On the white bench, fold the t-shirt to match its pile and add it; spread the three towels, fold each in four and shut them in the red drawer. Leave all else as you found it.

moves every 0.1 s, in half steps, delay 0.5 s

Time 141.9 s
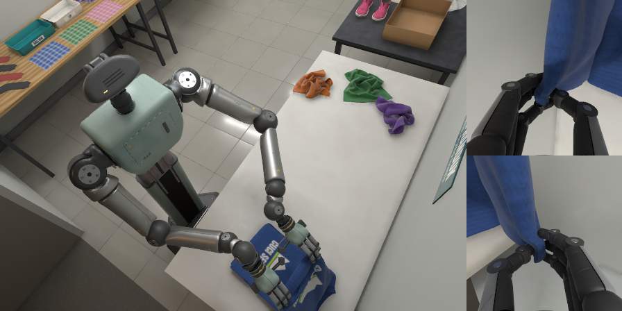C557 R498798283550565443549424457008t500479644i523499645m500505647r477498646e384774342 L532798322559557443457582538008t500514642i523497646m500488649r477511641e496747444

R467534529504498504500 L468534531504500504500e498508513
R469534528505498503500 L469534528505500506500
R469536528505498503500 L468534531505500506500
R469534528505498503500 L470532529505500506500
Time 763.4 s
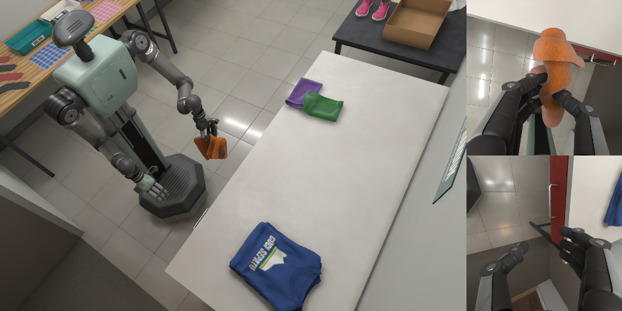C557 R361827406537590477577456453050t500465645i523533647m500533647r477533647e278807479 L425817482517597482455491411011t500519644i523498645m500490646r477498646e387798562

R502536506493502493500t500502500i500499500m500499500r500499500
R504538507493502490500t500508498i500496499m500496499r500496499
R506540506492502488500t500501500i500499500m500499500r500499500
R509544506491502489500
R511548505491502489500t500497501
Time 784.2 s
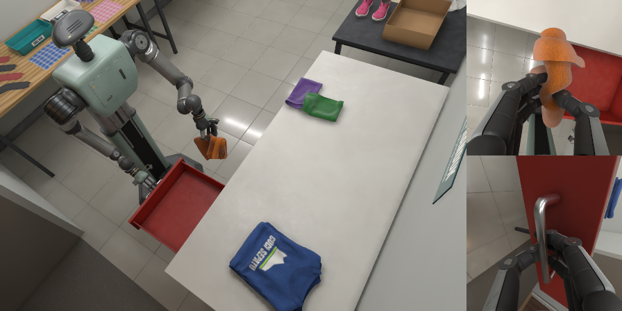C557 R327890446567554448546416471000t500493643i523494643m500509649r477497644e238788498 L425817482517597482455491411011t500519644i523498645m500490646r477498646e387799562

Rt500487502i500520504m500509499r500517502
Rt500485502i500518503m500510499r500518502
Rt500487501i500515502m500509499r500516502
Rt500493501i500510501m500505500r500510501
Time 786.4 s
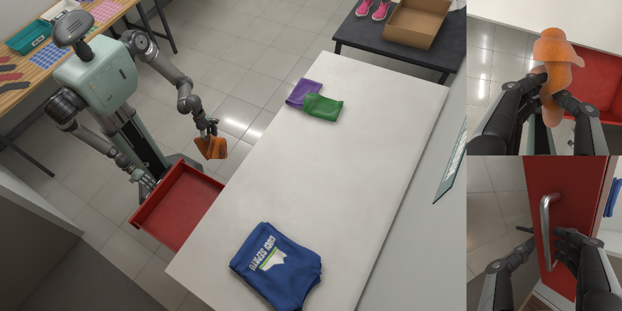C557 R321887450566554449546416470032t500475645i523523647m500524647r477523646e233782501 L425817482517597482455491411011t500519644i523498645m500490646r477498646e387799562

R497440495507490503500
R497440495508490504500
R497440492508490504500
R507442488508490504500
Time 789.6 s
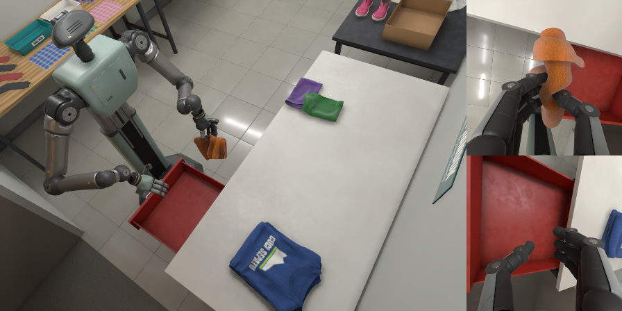C557 R362830413549587501583454470032t500475645i523523647m500524647r477523646e254780406 L425817481517597482455492411011t500519644i523498645m500490646r477498646e387798562

R501498504
hold
hold
hold
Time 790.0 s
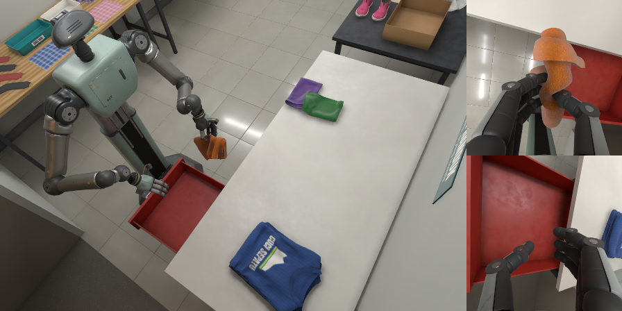C557 R361830414549587501583454470032t500475645i523523647m500524647r477523646e254780406 L425817481517597482455491411011t500519644i523498645m500490646r477498646e387798562

hold
hold
hold
hold
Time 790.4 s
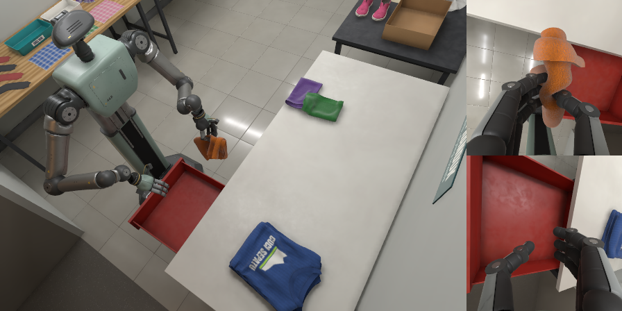C557 R362830414549587501583454470032t500475645i523523647m500524647r477523646e254780406 L425817481517597482455491411011t500519644i523498645m500490646r477498646e387798562

hold
hold
hold
hold
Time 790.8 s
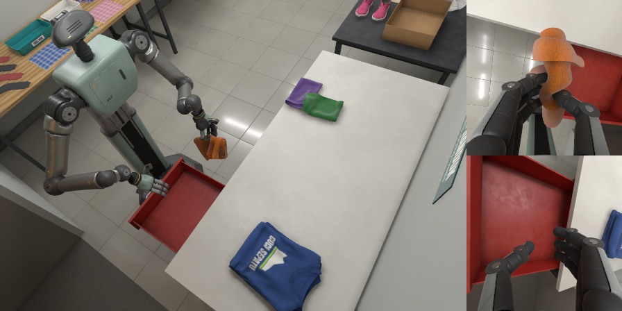C557 R362830414549587501583454470032t500475645i523523647m500524647r477523646e254780406 L425817481517597482455491411011t500519644i523498645m500490646r477498646e387798562

hold
B500498500
B500492500
B500484500
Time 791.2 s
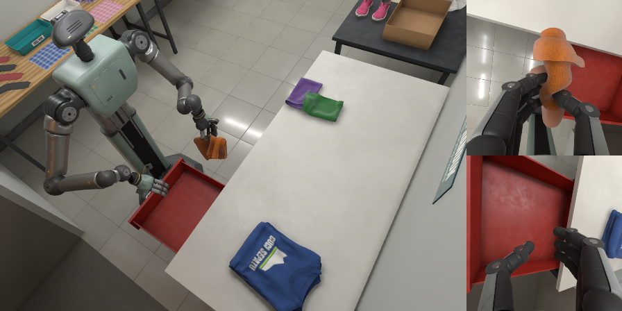C557 R362830414549587501583454470032t500475645i523523647m500524647r477523646e254780406 L425817481517597482455491411011t500519644i523498645m500490646r477498646e387798562

B500475500
B500467500
B500460501
B500453501
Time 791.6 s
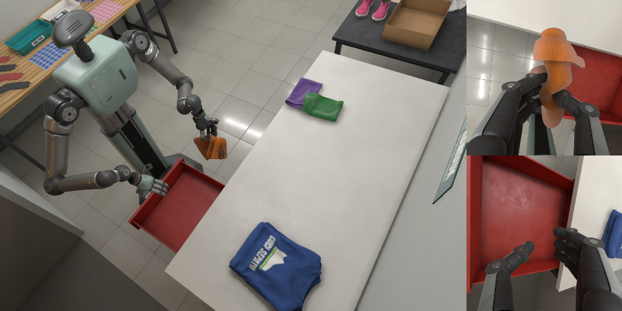C557 R361829414549587501583454470032t500475645i523523647m500524647r477523646e254780405 L425817481517597482455491411011t500519644i523498645m500490646r477498646e386798561

B501448501
B501442500
B500440501
B500435501
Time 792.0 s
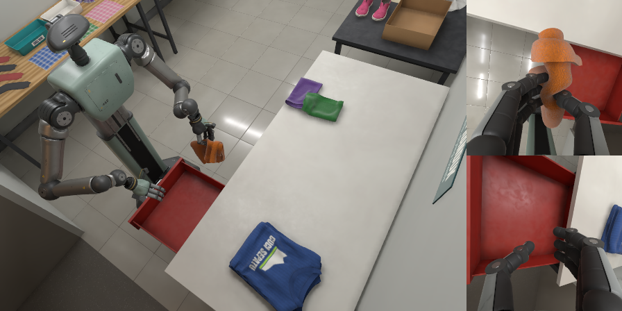C557 R354829402549587501584454470032t500475645i523523647m500524647r477523646e246780394 L417817470517597482455491411011t500519644i523498645m500490646r477498646e379798550

B501433501
B501433500
B500435500
B500435501
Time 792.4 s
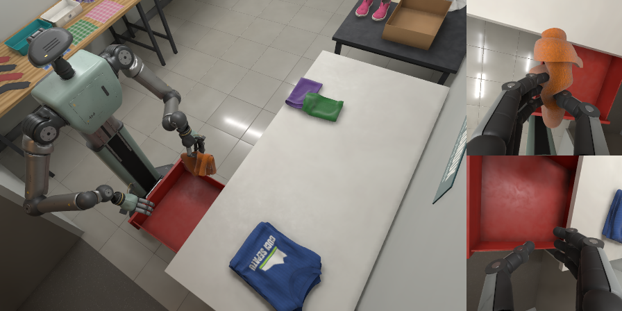C557 R341830382549587501584454470032t500475645i523523647m500524647r477523646e233780373 L404817449517597482456491411011t500519644i523498645m500490646r477498646e366798530

B500438501
B501440501
B501445501
B500449501
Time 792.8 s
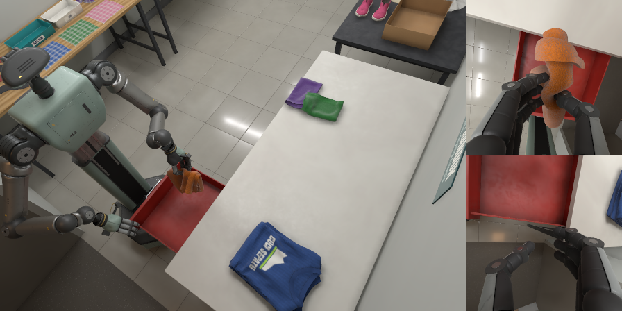C557 R326830360549587501584454470032t500475645i523523647m500524647r477523646e217780349 L390817428517597482456492411011t500519644i523498645m500490646r477498646e349798505

B500457500
B500464500
B500471500
B500479500
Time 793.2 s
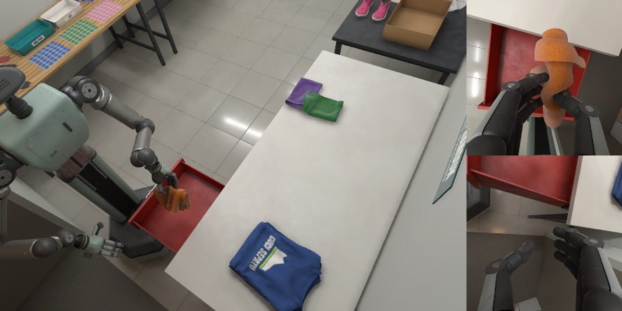C557 R311830335549587501584454471032t500475645i523523647m500524647r477523646e204780327 L374817403518597482456492411011t500519644i523498645m500490646r477498646e335798484

B500488500
hold
hold
hold
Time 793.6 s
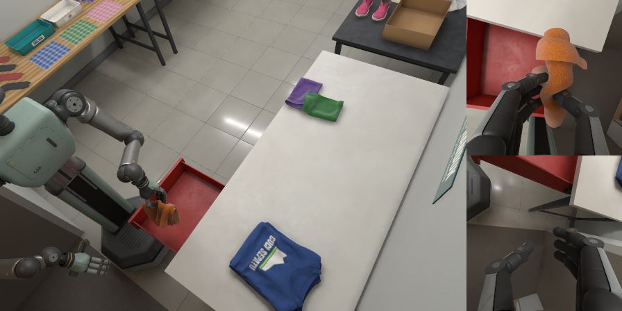C557 R302830321549587502584454471032t500475645i523523647m500524647r477523646e195780313 L365817389518597482456492411011t500519644i523498645m500490646r477498646e326798470

hold
hold
hold
hold
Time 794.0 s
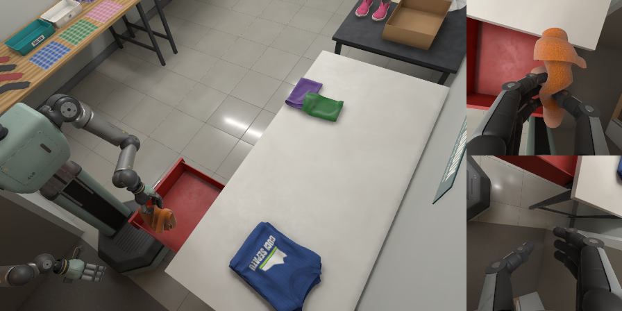C557 R300830319549587502584454471032t500475645i523523647m500524647r477523646e193780310 L363817387518597482456492411011t500519644i523498645m500490646r477498646e324798468

hold
hold
hold
hold
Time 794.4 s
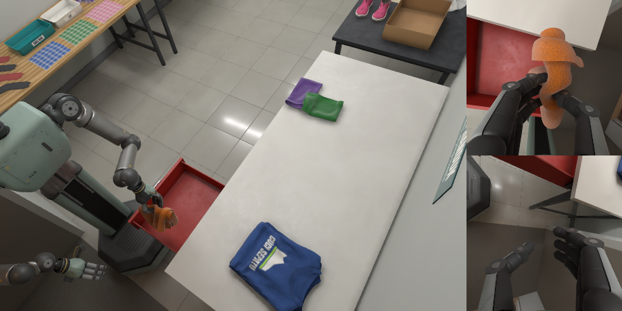C557 R300830319549587501584454471032t500475645i523523647m500524647r477523646e193780310 L363817387517597482456491411011t500519644i523498645m500490646r477498646e324798468

hold
hold
hold
hold
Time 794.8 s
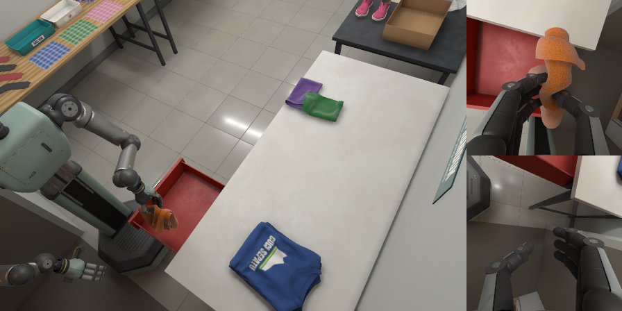C557 R300830319549587501584454471032t500475645i523523647m500524647r477523646e193780310 L363817387517597482456491411011t500519644i523498645m500490646r477498646e324798468

hold
R499502503 L499502503
R499510503e503514501 L499510503e501512497
R498522501e503526498 L498522501e501526497
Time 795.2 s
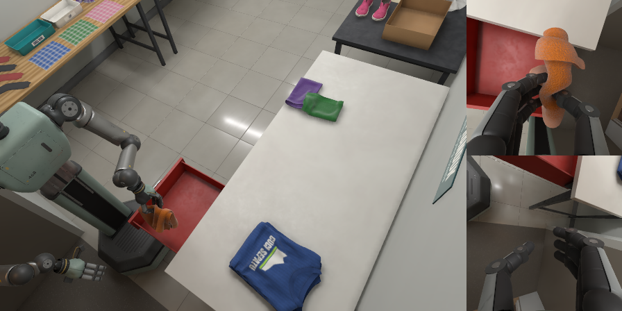C557 R300830319549587501584454471032t500475645i523523647m500524647r477523646e193780310 L363817387517597482456491411011t500519644i523498645m500490646r477498646e324798468

R498532501e503536498 L498532501e502536496
R498540501e501542502 L499540503e499540498
R499550503e499546506 L499550503e494544499
R499548503e499544503 L499548503e493544497
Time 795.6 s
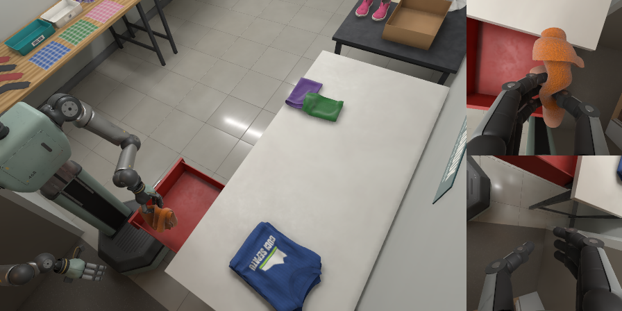C557 R300830319549587501584454471032t500475645i523523647m500524647r477523646e193781311 L363817387518597482456491411011t500519644i523498645m500490646r477498646e324799468

R498542504e500542500 L497540502e498542497
R499538503e502542499 L499538503e501542497
R499538503e503542501 L499538503e501542497
R498540501e503542501 L499540503e499540498
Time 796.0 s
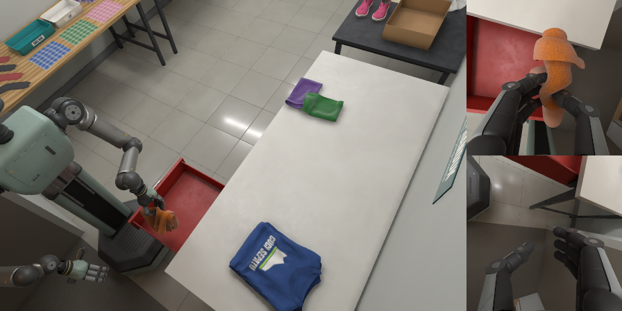C557 R300840319549587501584454471032t500475645i523523647m500524647r477523646e192790311 L363828387517597482456492411011t500519644i523498645m500490646r477498646e324808468

R498538501e502540499 L498536501e501540497
R499538503e502542499 L499538503e501540497
R499538503e503542501 L499540503e501540497
R499538503e503542498 L499538503e501540497
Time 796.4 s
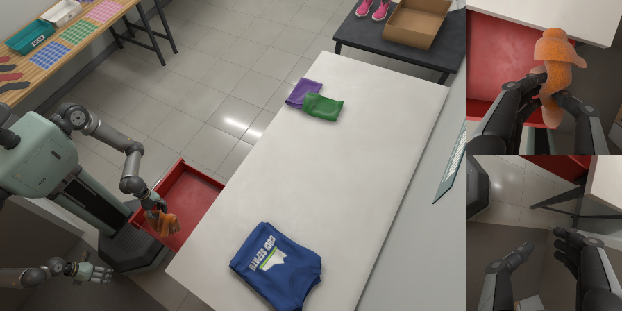C557 R300850319549587501584454471032t500475645i523523647m500524647r477523646e192799311 L363837387517597482456491411011t500519644i523498645m500490646r477498646e323817468

R498538501e502540499 L499538503e501540497
R498540501e503542501 L499538503e499542498
R499540503e503542501 L498540501e498542497
R499538503e503540501 L498538501e501540497
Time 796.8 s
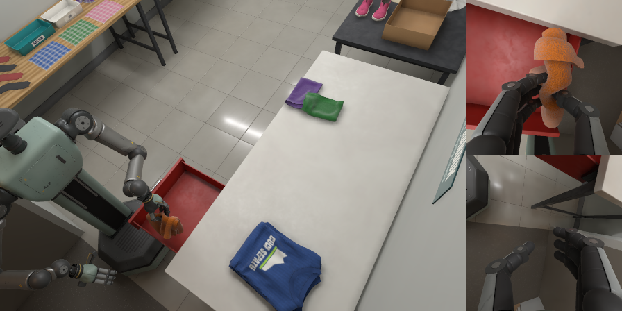C557 R300859319549587501584454471032t500475645i523523647m500524647r477523646e192808311 L363846387517597482456491411011t500519644i523498645m500490646r477498646e323826468

R498536501e503540498 L499536503e502538499
R498538501e502542499 L499536503e501540497
R499534503e503540498 L498534501e502540496
R499528503e507538493 L498528501e508538497
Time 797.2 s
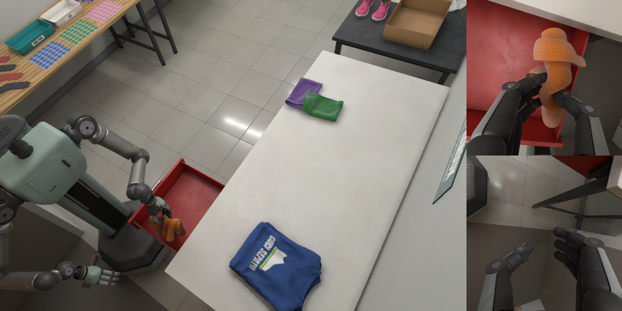C557 R300868319549587501584454471032t500475645i523523647m500524647r477523646e192817311 L363855387517597482456491411011t500519644i523498645m500490646r477498646e323835468

R501516502e507526493 L499516503e508526497
L499506503
hold
R497500502
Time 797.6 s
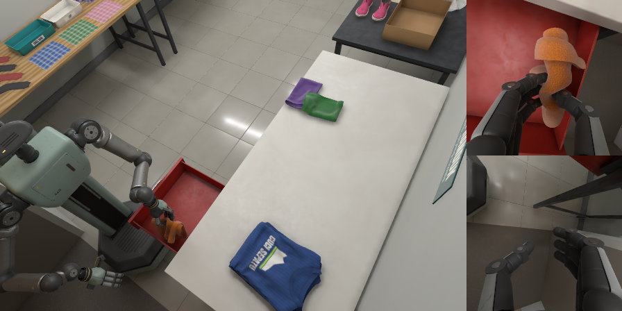C557 R300876319549587501584454471032t500475645i523523647m500524647r477523646e192825311 L363863387517597482456491411011t500519644i523498645m500490646r477498646e323844468

hold
hold
hold
hold
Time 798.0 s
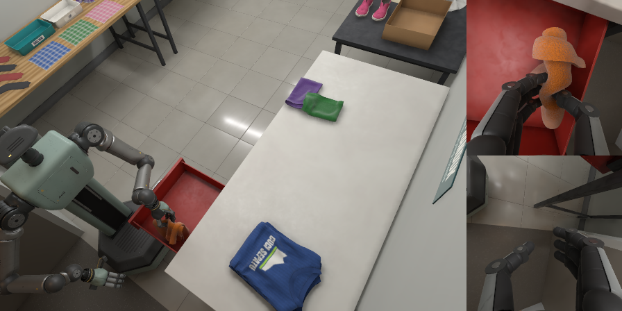C557 R300878319549587501584454471032t500475645i523523647m500524647r477523646e193828310 L363865387518597482456491411011t500519644i523498645m500490646r477498646e324847468

hold
hold
hold
L502506503
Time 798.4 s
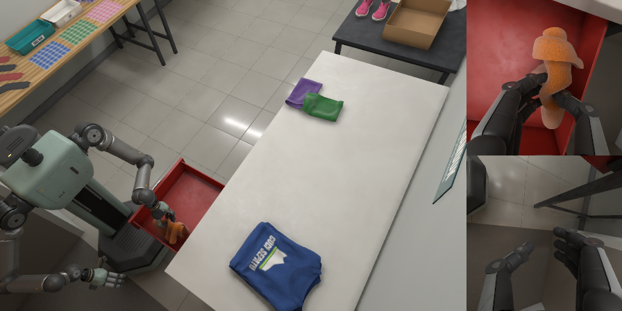C557 R300878319549587501584454471032t500475645i523523647m500524647r477523646e193828310 L363865387517597482456491411011t500519644i523498645m500490646r477498646e324847468

L506512506498502501500
L507516507497504502500
L510518508
L511520510497502499500
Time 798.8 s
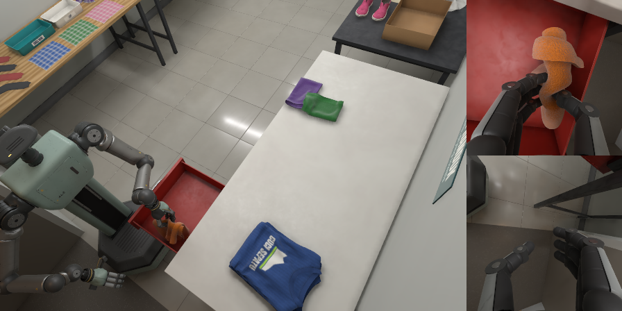C557 R300878319549587501584454471032t500475645i523523647m500524647r477523646e193828310 L363865387517597482456491411011t500519644i523498645m500490646r477498646e324847468

L512522511496502501500
L513524513497502502500
L515526512497502502500
L518526512
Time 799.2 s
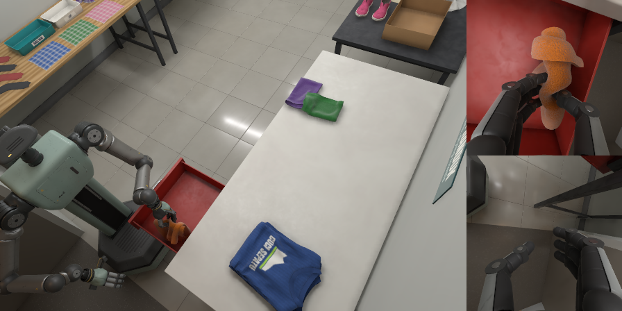C557 R300878319549587501584454471032t500475645i523523647m500524647r477523646e193828310 L364868388516597481455490411011t500519644i523498645m500490646r477498646e320849467

L516526513498502501500
L519526514497502502500
L520528516
L520528516497500499500
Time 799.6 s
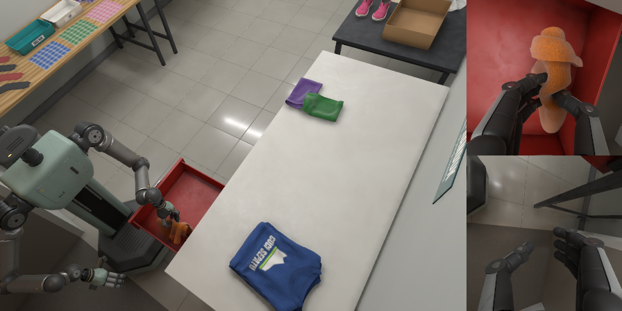C557 R300878319549587501584454471032t500475645i523523647m500524647r477523646e193828310 L368875390514596478454487412011t500519644i523498645m500490646r477498646e314852465

L518526517496502501500
L519524518497502502500
L519522518498502501500i500510495
L519520518498502501500
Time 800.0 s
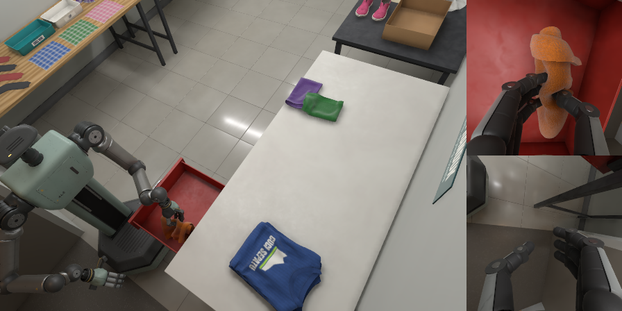C557 R300878319549587501584454471032t500475645i523523647m500524647r477523646e193828310 L372881393512596476453484413011t500519644i523498645m500491646r477498646e308853461

L519520518499502503500
L519518518498502501500
L519516518498502501500
L515514516498502501500
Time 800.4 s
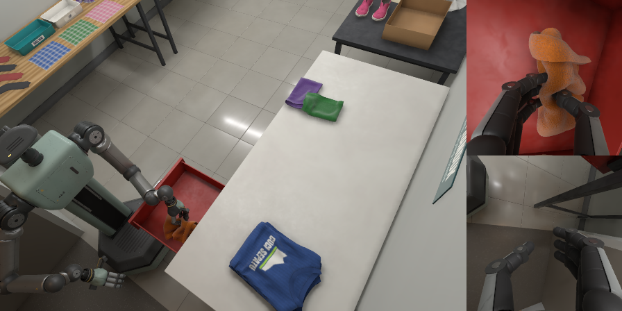C557 R300878319549587501584454471032t500475645i523523647m500524647r477523646e193828310 L376886397511596474452482414011t500519644i523498645m500491646r477498646e302854456

L514512515500502500500
L512510514500502500500
L510508512498502501500
L505504508
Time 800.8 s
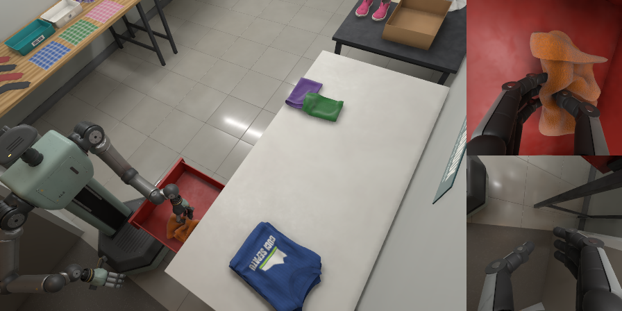C557 R300878319549587501584454471032t500475645i523523647m500524647r477523646e193828310 L380891400509596473451480415011t500519644i523498645m500491646r477498646e300854451

hold
L499500503
hold
hold
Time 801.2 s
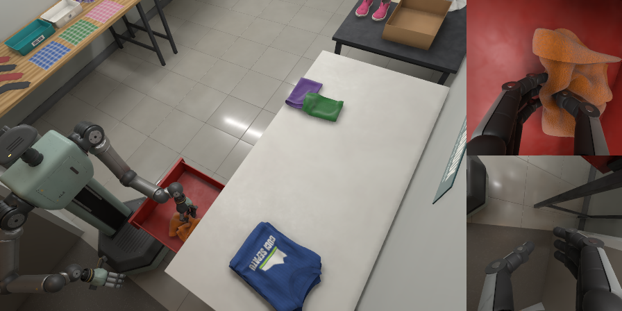C557 R300878319549587501584454471032t500475645i523523647m500524647r477523646e193828310 L383893403507596472450479416011t500519644i523498645m500491646r477498646e300853448

hold
hold
L501500502
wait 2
L499498503
hold
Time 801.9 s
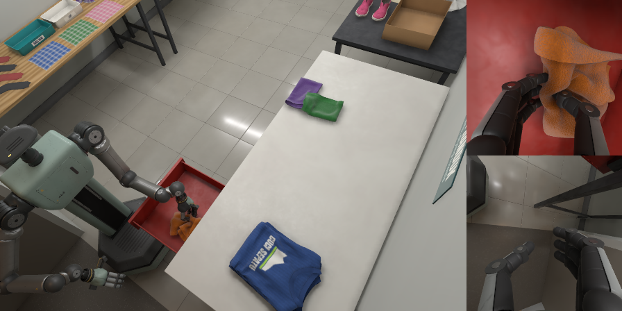C557 R300878319549587501584454471032t500475645i523523647m500524647r477523646e193828310 L383894403507596472450479416011t500519644i523498645m500491646r477498645e300853447

hold
Lt500485494i500502498m500504498r500503498
L499500503t500500499i500485501m500490500r500486501
Lt500512501i500475501m500480501r500475501
Lt500515501i500477501m500482500
Lt500516501i500480500m500483500r500479499
Lt500512501i500489500m500493500r500489500
L501498502t500509500i500495500r500494500
Lr500499500
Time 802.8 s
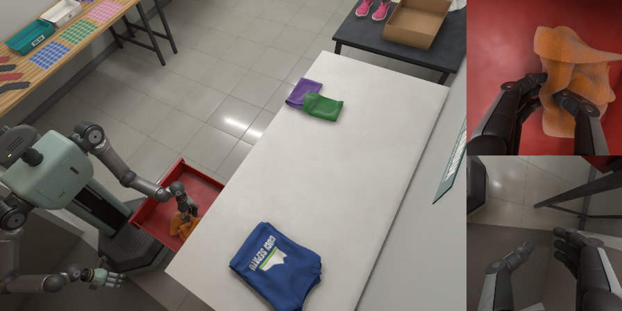C557 R300878319549587501584454471032t500475645i523523647m500524647r477523646e193828310 L383894403507596472450479416021t500521644i523487646m500482646r477487646e300853447

Lt500499500m500501500
L501498504t500496500
L502498506
L503498508
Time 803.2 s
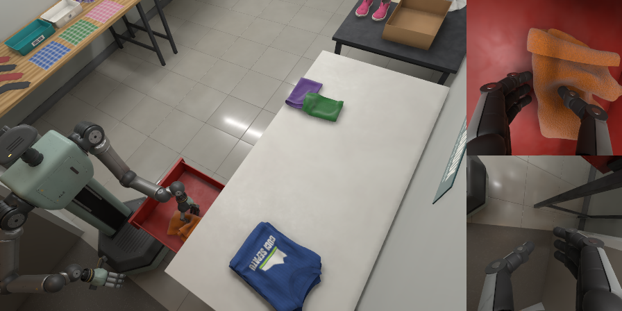C557 R300878319549587501584454471032t500475645i523523647m500524647r477523646e193828310 L383894403507596472450479416049t500535645i523469646m500468646r477469646e301853447

L503496508t500498500
L503496508
L505496508
L508496512
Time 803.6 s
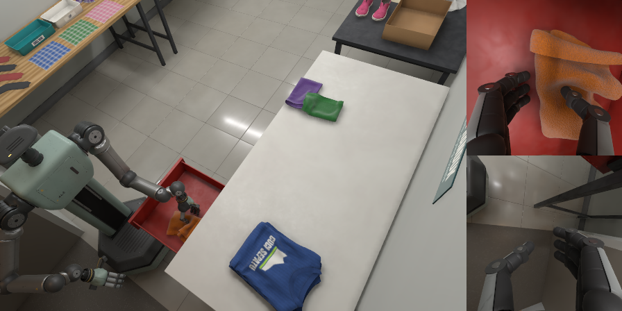C557 R300878319549587501584454471032t500475645i523523647m500524647r477523646e193828310 L384894404507596472450479416049t500535645i523469646m500469646r477469646e301853447

L507494514
L508492516502500499500
L509490518
L509490518
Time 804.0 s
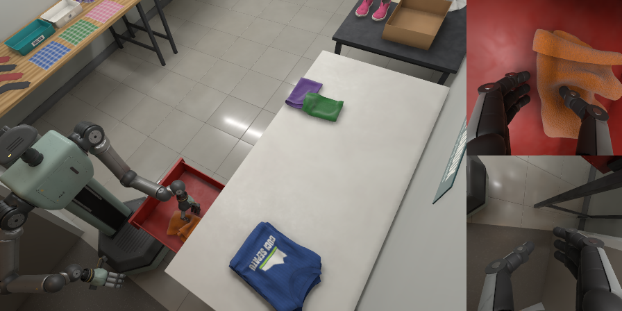C557 R300878319549587501584454471032t500475645i523523647m500524647r477523646e193828310 L384893405507596472450479416047t500534645i523469646m500469646r477469646e301853448

L509486518502500499500
L509480518505500497500
L508476516505500497500
L505474516503500498500
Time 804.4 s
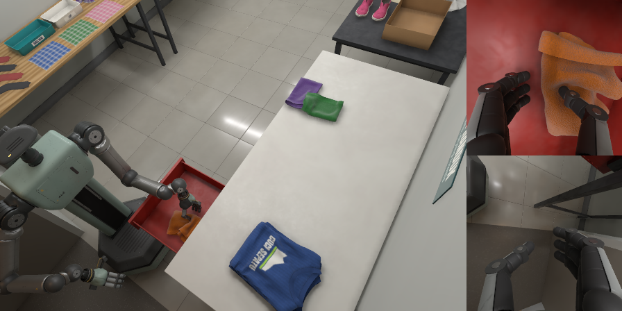C557 R300878319549587501584454471032t500475645i523523647m500524647r477523646e193828310 L387892408508596472450480416047t500533645i523469646m500469646r477469646e303853450

L503470512505500497500
L501468509505500497500
L500468507505500497500
L499466506505500497500
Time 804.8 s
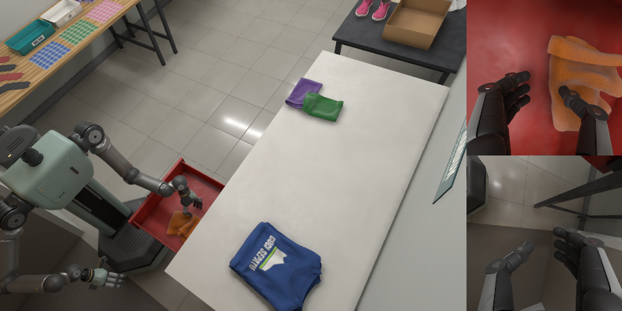C557 R300878319549587501584454471032t500475645i523523647m500524647r477523646e193828310 L389888412509596475449483415047t500533645i523469646m500469646r477469646e306853454

L498466504505500497500
L498468504505500497500
L498478504
hold
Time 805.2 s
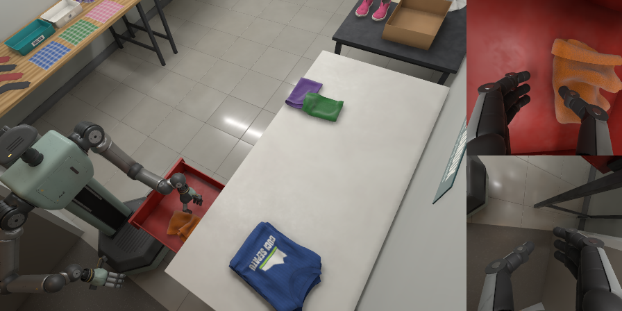C557 R300878319549587501584454471032t500475645i523523647m500524647r477523646e193828310 L389881414512597479449488415047t500533645i523469646m500469646r477469646e310853461

L498498501
hold
hold
hold
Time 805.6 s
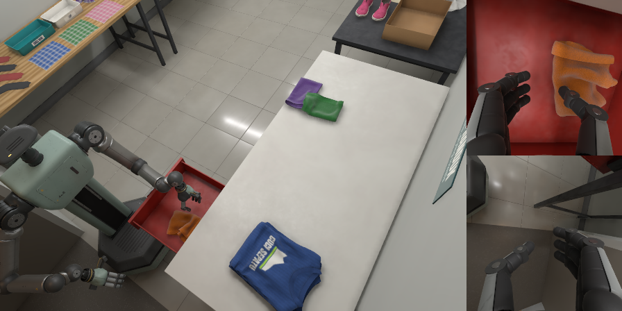C557 R300878319549587501584454471032t500475645i523523647m500524647r477523646e193828310 L389875414514597482449492414047t500533645i523469646m500469646r477469646e315851467

L493496500498494501500t500503500i500496500m500497500r500496500
L487496499498486504500t500504500m500496500r500495500e508498512
L484496498498480504500i500496500m500496500
L483494497497478502500
L481494496497476502500
L478496495495474503500
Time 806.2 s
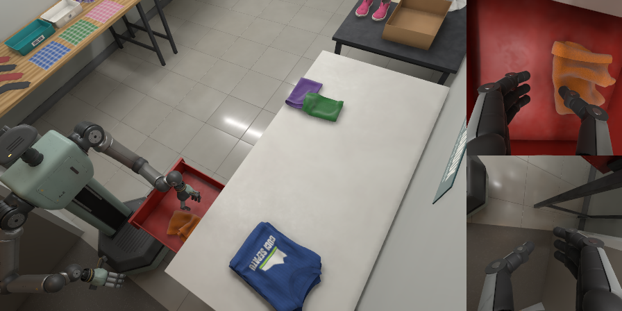C557 R300878319549587501584454471032t500475645i523523647m500524647r477523646e193828310 L389875414514597482450491414048t500534645i523468646m500468646r477468646e315851467

L475496495495472503500
L475496495496470505500
L476496492496470505500
L475496490493468504500
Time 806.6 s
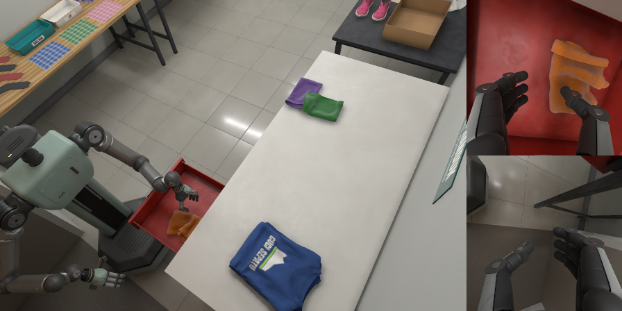C557 R300878319549587501584454471032t500475645i523523647m500524647r477523646e193829310 L386874413515597482463489408054t500537645i523465646m500465646r477465646e316851471

L473496491493466504500
L472498490494464506500
L472498490496464505500
L473498489496462505500
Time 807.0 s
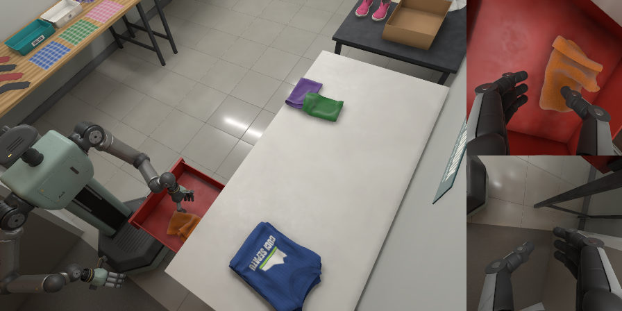C557 R300878319549587501584454471032t500475645i523523647m500524647r477523646e193828310 L380873411516597483487485402054t500537645i523465646m500465646r477464646e316850475

L475498488493462504500
L474498486493462504500
L474500486494462506500
L474500486493462507500
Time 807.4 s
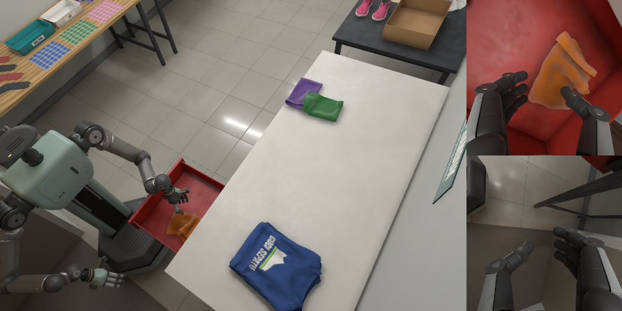C557 R300878319549587501584454471032t500475645i523523647m500524647r477523646e193829310 L374873409517597483514481403054t500537645i523465646m500465646r477464646e318849478

L474502486493464507500
L477504486494464506500e515492497
L478508485494466506500e516492495
L478508485495466508500e509496492
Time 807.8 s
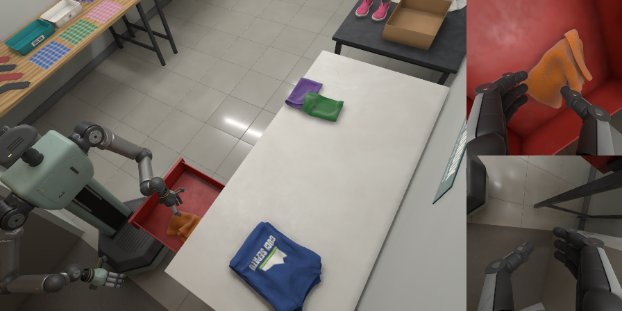C557 R300878319549587501584454471032t500475645i523523647m500524647r477523646e193829310 L369873406518597484542478412054t500537645i523465646m500465646r477464646e321848481

L478510485495468508500e505500490
L480510484496470505500e505500490
L481508486496472505500
L482508488496474505500
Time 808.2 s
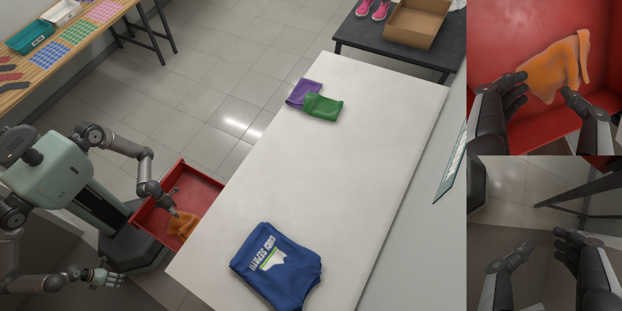C557 R300878319549587501584454471032t500475645i523523647m500524647r477523646e193828310 L364874402518597485565476428054t500537645i523465646m500465646r477464646e323846481

L485510488495476503500
L486510490495478503500
L489508490496480505500e524490489
L490506492498482504500e543478489
